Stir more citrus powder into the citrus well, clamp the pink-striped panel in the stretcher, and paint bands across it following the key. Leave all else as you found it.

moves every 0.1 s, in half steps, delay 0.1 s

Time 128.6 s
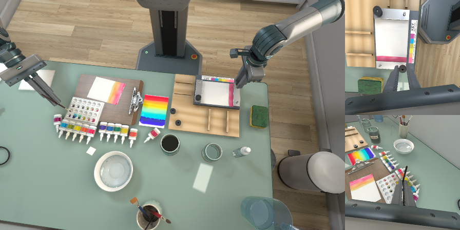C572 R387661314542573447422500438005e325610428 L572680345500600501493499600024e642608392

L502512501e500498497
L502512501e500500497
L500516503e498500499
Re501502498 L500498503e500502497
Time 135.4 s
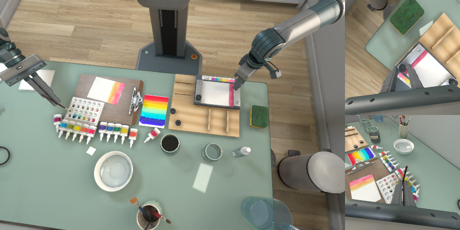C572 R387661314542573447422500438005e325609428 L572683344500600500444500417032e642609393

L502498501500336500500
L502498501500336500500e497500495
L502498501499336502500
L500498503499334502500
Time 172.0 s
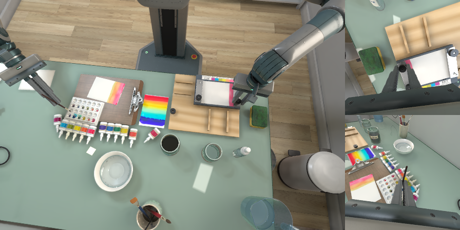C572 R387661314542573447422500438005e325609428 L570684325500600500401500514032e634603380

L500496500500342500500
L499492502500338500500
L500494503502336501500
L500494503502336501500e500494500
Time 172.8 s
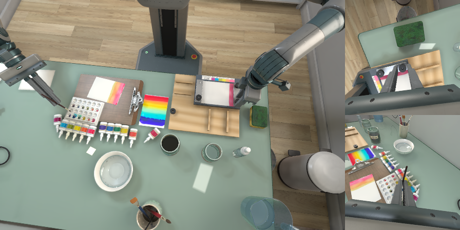C572 R387661314542573447422500438005e325609428 L570683325499600500486500401032e634602380

L500498503500334500500
L500498503500334500500
L499498502500336500500e495498493
L500498500502336501500
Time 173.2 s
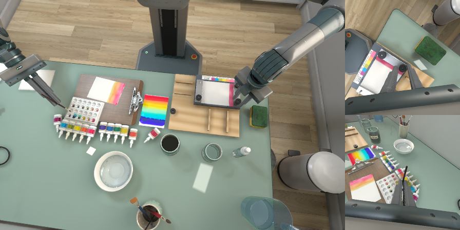C572 R387661314542573447422500438005e325609428 L570683325500600500574500432032e634602380

L502498501502336501500e495492496
L502498501500336500500
L500498503500336500500
L499498502501336498500
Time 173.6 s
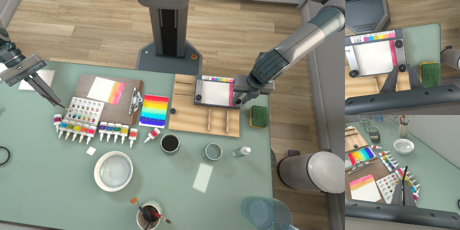C572 R387661314542573447422500438005e325609428 L570683325499600500599501510032e634601380

L500498503500334500500e495498493
L502500501502334501500
L502500501500334500500
L502500501502336501500e495492496
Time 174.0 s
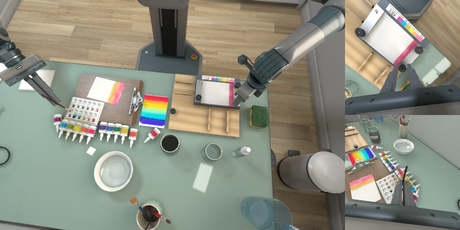C572 R387661314542573447422500438005e325608428 L570683325499600500557500582032e634601380

L500498503500338500500
L499498502500374500500
L500498503500420500500
hold
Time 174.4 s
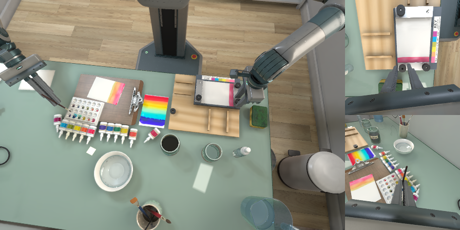C572 R387661314542573447422500438005e325608428 L570683325499600500494500600032e633600380

L502498501
hold
hold
L500498503500546500488
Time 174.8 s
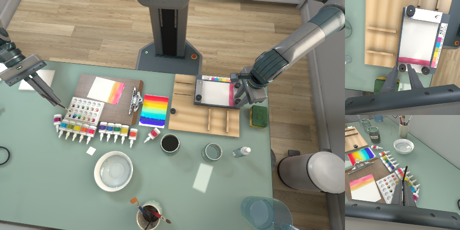C572 R387661314542573447422500438005e325608428 L570683325499600500484500599032e633600380

L500498503500594500500
L500498503500636500500e495504493
L500500503500656500500
L500500503500662500500
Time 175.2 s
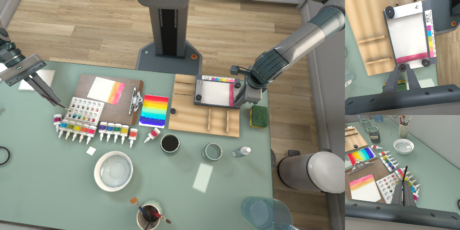C572 R387661314542573447422500438005e325608428 L570683325499600500528500596024e634601380

L500500503500664500494e497502495
L500500503500664500500
L500500503499664502500
L500500503499664502500e498500499
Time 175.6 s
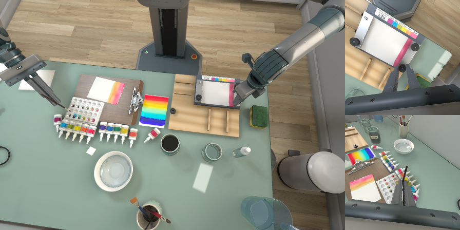C572 R387661314542573447422500438005e325608428 L570683325500600500590500543024e633601380

L500500503499664502500
L500500503497666500500
L500500503499666502500e498500499
L500500503499666502500
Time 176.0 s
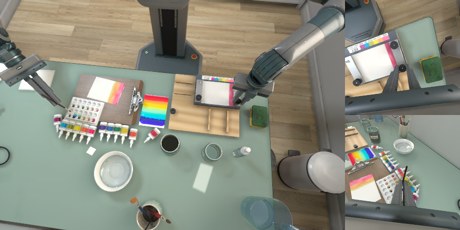C572 R387661314542573447422500438005e325608428 L570683325500600500592500460024e633602380

L500500503500664500500
L500500503500664500500
L500500503500664500500e498502496
L500500503500664500500
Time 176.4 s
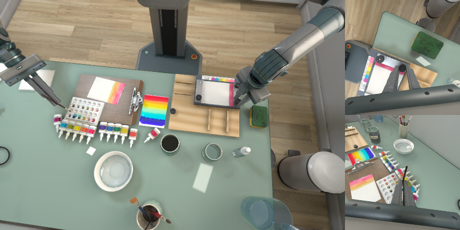C572 R387661314542573447422500438005e325609428 L570683325500600500520500402024e634603380

L500498503500664500500
L500498503500666500500e497502495
L500498503499666502500
L500498503499666502500
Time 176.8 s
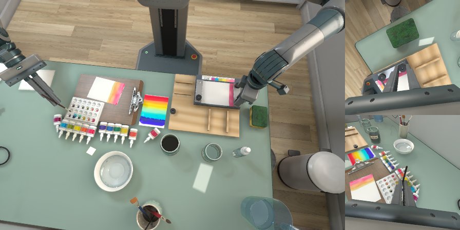C572 R387661314542573447422500438005e325608428 L570683325500600500439500421024e634603380

L500498503499664502500e498500499
L499498502497664500500
L499498502497664500500
L499498502497658500500e497498497
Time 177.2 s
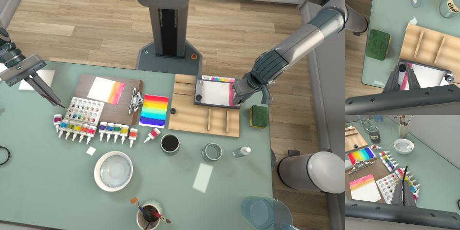C572 R387661314542573447422500438005e325608428 L570683325500600500401500483024e634603380

L499498502500588500500
L499498502500496500510
L500498500500412500508
L502498501500364500500
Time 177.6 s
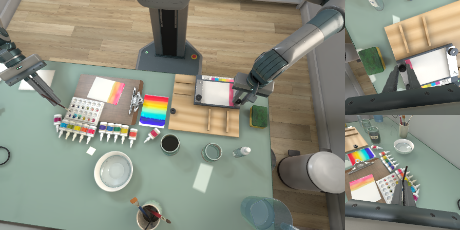C572 R387661314542573446422500438005e325609428 L570683325500600500401500516032e634603380

L502498501500346500500e497500495
L502500501502338501500
L500498503502336501500e497490497
L499500502500336500500
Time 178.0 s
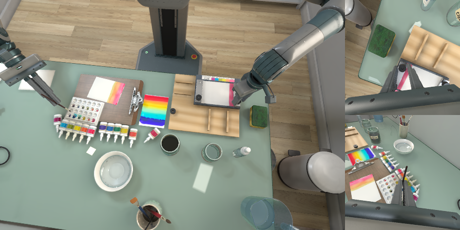C572 R387661314542573447422500438005e325608428 L570683325500600500420500440032e634603380

L502498501500336500500
L500498503500336500500
L502498501500336500500e500496500
L500498503500334500500
